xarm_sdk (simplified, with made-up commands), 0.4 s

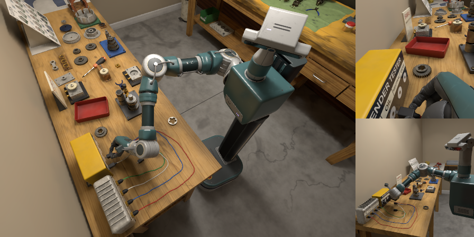R 678 -43 58, 69 2 -72, 2 -100 0, 3, tips 16 33 124, 16 58 126, 7 45 63, -10 43 56, -22 42 51. Base. Camera 551 349 849, -24 -48 -85, -91 40 3
arm.set_servo_cartesian([677.7, -43.0, 57.7, -179.7, -43.7, 1.0])
arm.set_gripper_position(27)
arm.move_thumb(16.0, 33.4, 124.3)
arm.move_index(16.2, 57.6, 125.7)
arm.move_middle(6.7, 45.2, 63.2)
arm.move_ring(-10.5, 43.1, 56.1)
arm.move_little(-22.0, 41.7, 51.0)
base.move(0.0, 0.0, 0.0)

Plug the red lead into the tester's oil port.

arm.set_servo_cartesian([686.6, -39.7, 58.1, -180.2, -43.9, 0.4])
arm.set_gripper_position(0)
arm.move_thumb(21.7, 67.6, 108.1)
arm.move_index(22.3, 25.1, 108.1)
arm.move_middle(6.7, 44.9, 63.3)
arm.move_ring(-10.7, 43.3, 56.0)
arm.move_little(-21.5, 41.7, 50.9)
base.move(-0.2, 0.0, 0.0)
